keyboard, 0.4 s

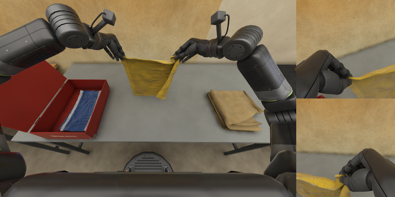R 132 248 428, -70 70 14, 10 -10 99, 0, tips 16 44 124, 22 55 127, 2 53 125, -13 47 122, -28 49 109. L -120 248 429, 37 91 17, 6 16 -99, 0, tips 15 -42 124, 21 -51 126, 4 -49 126, -13 -47 122, -28 -49 109. Base. Head 0 52. Camera 601, 0 80 60, 100 0 0

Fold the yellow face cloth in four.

R> d2 f6 s6 k1 q5 j6 L> f5 s7
